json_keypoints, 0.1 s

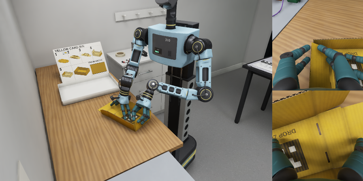R 479 -62 1, 30 -6 -95, -22 -98 0, 112, tips 19 -95 113, 19 94 113, -19 95 112, -19 -95 112. L 503 120 57, 73 10 -68, 7 -100 -7, 17, tips 19 7 131, 19 -26 131, -19 -28 131, -19 32 131. Base. Camera 1099 745 753, -60 -62 -50, -70 71 -4
{"right": {"points": [443.6, -54.2, 115.7, 493.8, 2.3, 1.6, 464.6, -126.1, 1.2], "thumb": [18.7, -94.6, 112.8], "index": [18.6, 93.9, 113.1], "middle": [-18.6, 95.2, 112.0], "ring": [-18.6, -94.8, 112.4]}, "left": {"points": [416.2, 108.1, 138.8, 504.6, 101.6, 55.8, 502.0, 138.0, 58.2], "thumb": [18.6, 6.7, 131.0], "index": [18.6, -26.0, 130.8], "middle": [-18.6, -28.3, 130.6], "ring": [-18.6, 31.7, 131.0]}, "base": [0.0, 0.0, 0.000]}

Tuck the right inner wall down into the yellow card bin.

{"right": {"points": [443.9, -53.8, 107.6, 494.7, 2.0, -6.6, 465.1, -126.3, -6.5], "thumb": [18.7, -94.0, 112.9], "index": [18.6, 94.9, 112.2], "middle": [-18.6, 85.2, 121.0], "ring": [-18.6, -90.0, 116.3]}, "left": {"points": [418.4, 108.7, 135.5, 506.6, 105.3, 52.6, 504.2, 137.3, 55.0], "thumb": [18.6, 5.7, 129.0], "index": [18.6, -21.0, 129.8], "middle": [-18.6, -23.3, 129.6], "ring": [-18.6, 25.7, 130.0]}}
